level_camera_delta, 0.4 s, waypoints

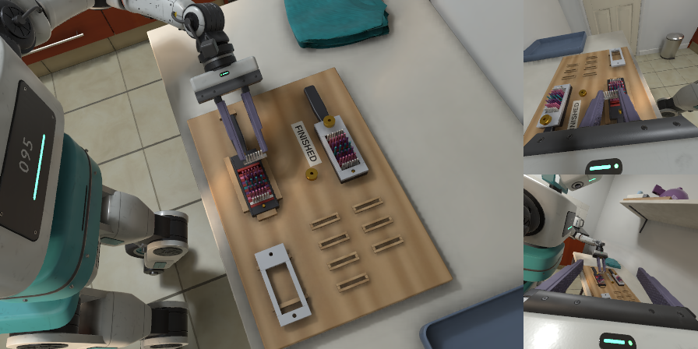R -195 518 -24, 19 7 98, 95 -27 -17, 128. L -92 755 406, 30 54 -79, -94 1 -35, 33. Camera 849, -9 90 42, 100 10 0

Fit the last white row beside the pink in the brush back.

R500500500500500500500 L485524494499500500496
